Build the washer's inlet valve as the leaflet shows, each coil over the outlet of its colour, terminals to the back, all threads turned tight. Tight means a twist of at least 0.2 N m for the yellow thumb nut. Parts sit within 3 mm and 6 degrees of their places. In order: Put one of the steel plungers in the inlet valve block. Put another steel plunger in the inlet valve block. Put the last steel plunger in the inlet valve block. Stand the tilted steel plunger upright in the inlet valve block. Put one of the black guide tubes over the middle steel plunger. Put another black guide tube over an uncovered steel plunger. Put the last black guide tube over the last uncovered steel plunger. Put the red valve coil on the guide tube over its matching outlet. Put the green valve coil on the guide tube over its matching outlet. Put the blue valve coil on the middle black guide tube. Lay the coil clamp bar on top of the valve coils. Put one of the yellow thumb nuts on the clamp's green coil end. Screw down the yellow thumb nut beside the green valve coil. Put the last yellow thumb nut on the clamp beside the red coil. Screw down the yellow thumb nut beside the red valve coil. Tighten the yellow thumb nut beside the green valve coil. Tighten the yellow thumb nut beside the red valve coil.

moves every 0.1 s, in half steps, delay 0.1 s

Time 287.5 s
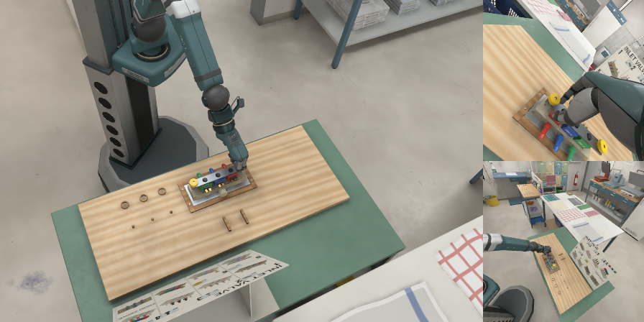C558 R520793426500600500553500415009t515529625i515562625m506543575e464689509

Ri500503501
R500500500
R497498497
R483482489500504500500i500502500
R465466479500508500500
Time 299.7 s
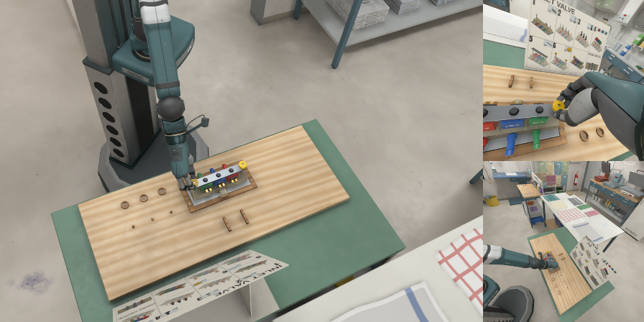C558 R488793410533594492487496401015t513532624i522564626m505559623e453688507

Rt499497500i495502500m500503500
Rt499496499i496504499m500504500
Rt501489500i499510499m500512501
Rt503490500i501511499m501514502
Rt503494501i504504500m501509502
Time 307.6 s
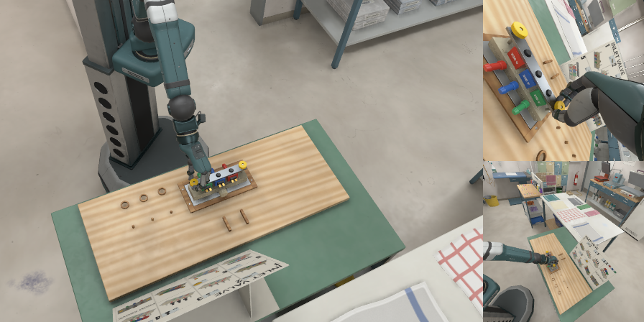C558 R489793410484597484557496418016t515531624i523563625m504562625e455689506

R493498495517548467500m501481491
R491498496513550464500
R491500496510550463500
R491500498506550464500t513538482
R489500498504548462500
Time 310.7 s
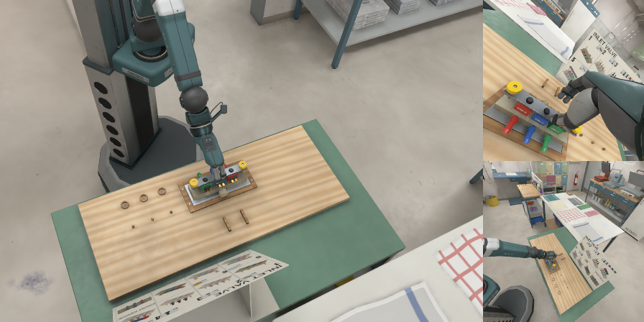C558 R508788417504599490544489411037t515521624i524573626m506573626e458687511

R558502530487456523500
R556504533487456523500
R555504535487456523500
R555502535485456524500
R548512530486460520500
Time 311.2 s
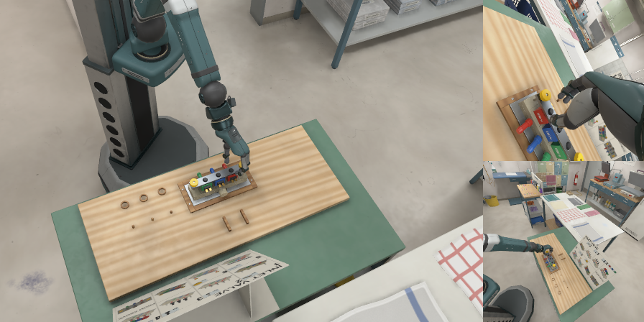C558 R521789425489596476577493437038t515520624i524573626m506573626e463687513

R536528525489470515500
R522528516494482510500
R510514508
hold
hold
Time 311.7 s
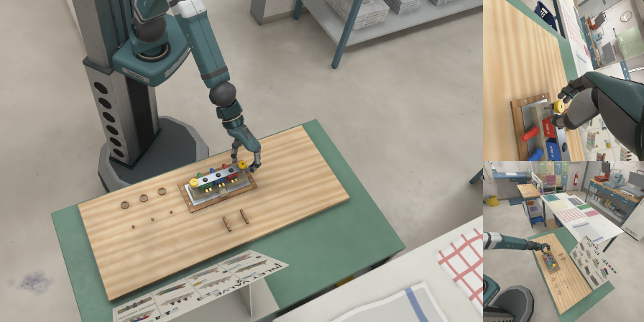C558 R526793428485594469586497450038t515520624i524573626m506573626e466689512

Rt500501500i500498500m500498500
Rt500504499i500497499m500498499
R500500502t501513497i500493498m500494498
Rt500504500i500495500m500495500
Rt500501501
Rt499499502i500498501m500497501
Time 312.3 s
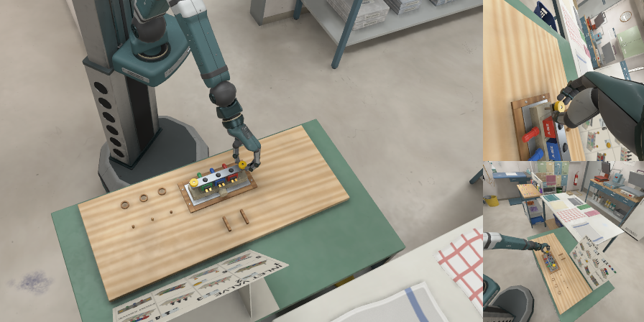C558 R526793428486594469586496449025t515526624i524567625m506567625e466688512

Rt500502500i500495500m500496500
Rt500504500i500495500m500495500
Rt500505500i500499500m501500500
Rt500502499i500498499m500498499
Rt501517495i499490497m500491496
Rt503531487i497482494m499483493
R500500500502504500500t505538481i496478491m499479490
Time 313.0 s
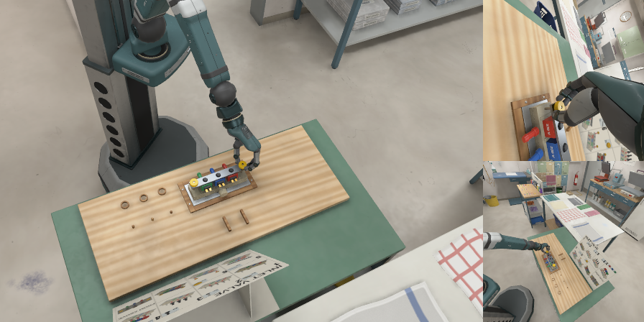C558 R526793428486594469586496449017t516531624i524562625m507564625e466688512

R499498496514518491500
R496498493525536482500t504537482m498479490
R496498493527546476500t505537481i497480492
R494498493527548474500t506538481
R492498493525550472500
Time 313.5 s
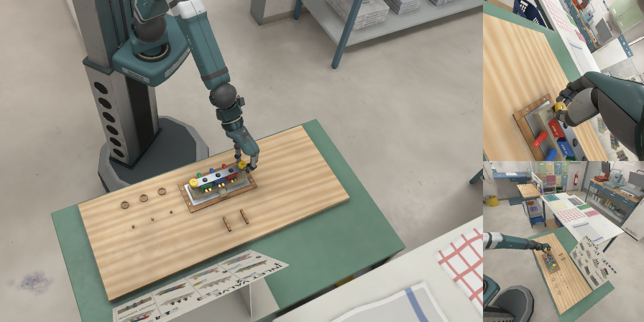C558 R526793428495599490567496426015t511532623i524561625m505564625e466689510

R492498493522550471500
R491498496519550467500t512537481
R489500496515548466500
R489500496513548464500t516537482
R489502498511544465500
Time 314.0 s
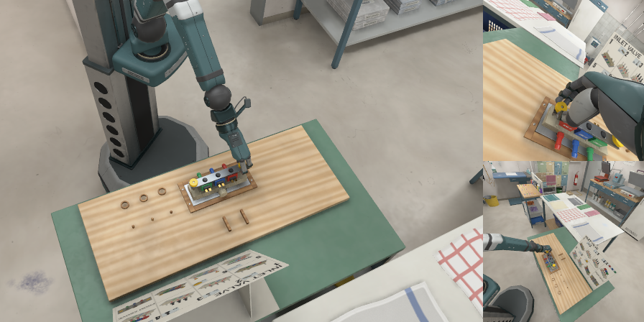C558 R526793428524597503528496404014t506533623i524559625m505565625e464689510

R489502498507530476500t518537481m500477489
hold
hold
Rt521536482i496482492
Rt516528489i497486494m500481492
Rt506510498i499495499m500493498
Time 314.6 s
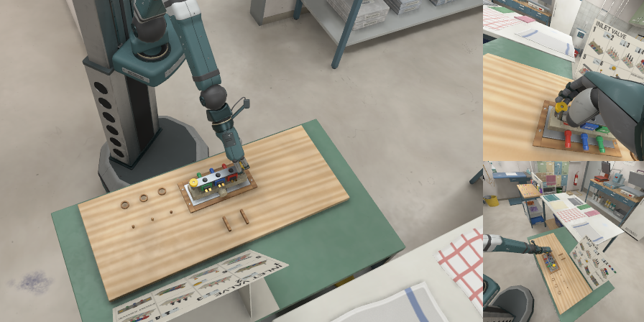C558 R526793428534594502516496401014t506533622i525559625m506566625e464688511

Rt500499500i500501500m499501500
Rt500497500i499503500m499503500
Rt500495500i500505500m499505500
Rt505488501i499512500m500511500
R498500500t508489501i499512499m501506500
Rt507493501i499508499m501501499
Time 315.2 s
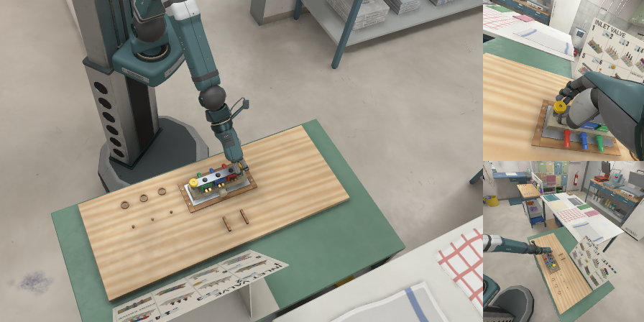C558 R525793428534594502515497401033t508524623i525569626m505575626e463688511

Rt505498501i499502500m501497500
Ri500499501
R500500500498496502500t502501500
R504498501494478520500t501501500i500499500
R508498500490456537500
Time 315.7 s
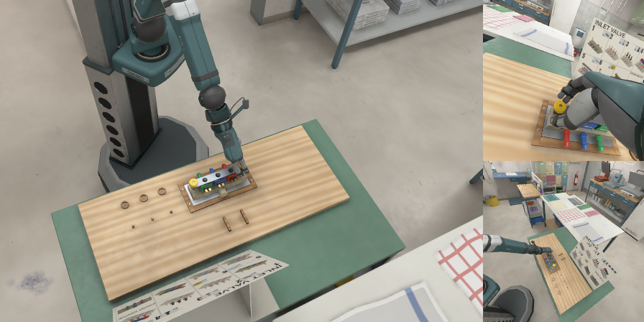C558 R525793428532595502518496402038t515520624i524573626m506573626e464688511

R508498500483444545500
R509498502479440544500
R507500505476440540500
R508500507471440537500
R506502507467440534500
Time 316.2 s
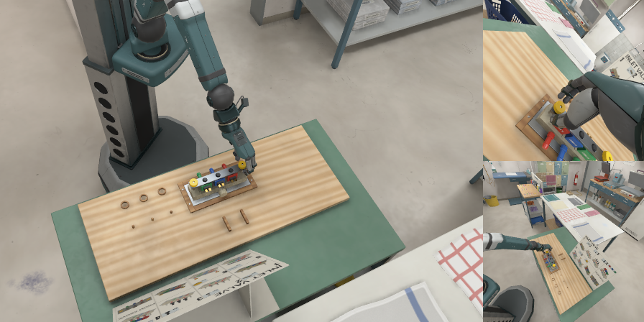C558 R526793428496600492565496424037t515521624i524573625m506573626e466689510

R504502509465446528500t500504500i500495500m500494500
R502502508475466518500
R500500502t500504500i500495500m500494500
R502498500498498500500t500504500i500495500m500494500
R500500500t500504500i500495500m500494500
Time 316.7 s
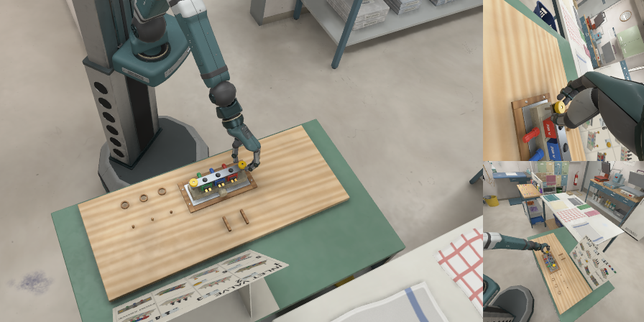C558 R526793428486594469586496449027t515525624i524568625m506566626e466688512

R500500500t500504500i500495500m500494500
Rt500504500i500494500m500500499
Rt500499500i500494500
Rt501508498i499496498m500493497
Rt502523493i498490496m499485495
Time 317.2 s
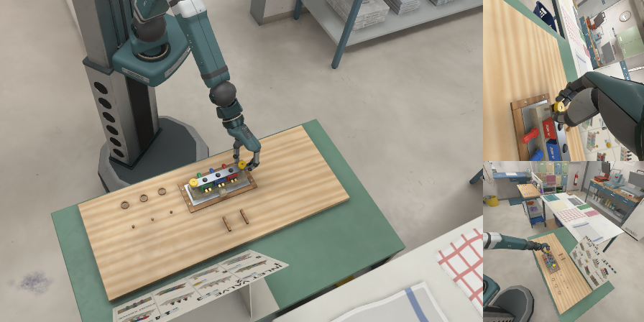C558 R526793428486594469586496449019t515528624i524561626m507563625e466688512

Rt504535485i497484493m499480492
Rt504537483i497482493m499480491
R500500500502502500500t503530488i497486495m499483492
R500498498514518491500t503527489i497487495
R497498497525536482500t504531486i496486494m497481491
R497498495530546477500t504533485i496485494
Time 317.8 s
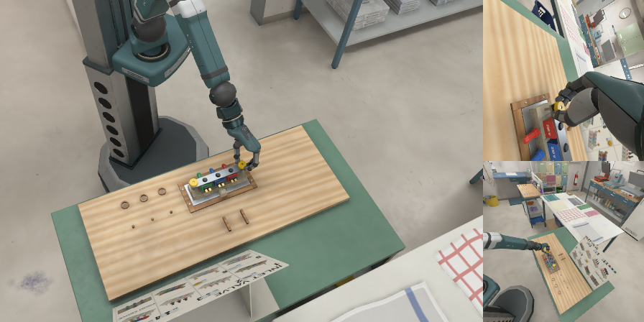C558 R526793428488596476581496442017t515530624i525560625m508563626e466689511

R494498493527548474500t504529488i497487495m498482491
R492500493525548472500t506533486i497486494m498479490
R490500494522550471500t509536483i497485494m497477489
R489500496519550467500t511538481i497484493m496476488
R489500496517550466500t513538481
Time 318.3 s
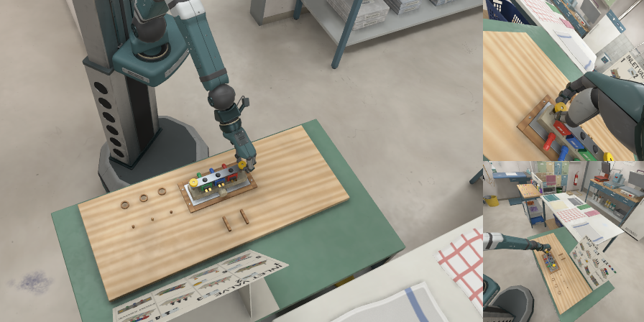C558 R526793428508600500549496413016t509530623i524559625m512564625e465689510

R489502498515548464500m493475488
R487502499511544465500t517537481m493474487
R489502498507530476500
Rt520536482
hold
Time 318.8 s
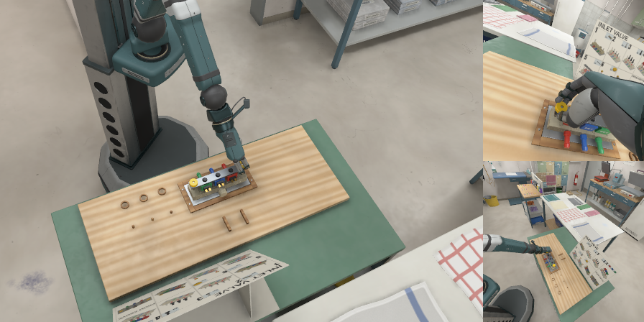C558 R526793428534594502516497401014t505533622i525558625m507565626e464688511

hold
Rt512519494i498491497m499486495
R495500497500502498500t499500500i500499500m500499500
Rt500498500i500502500m500502500
Rt500496500i500504500m500504500
Rt504490501i501512500m500509499
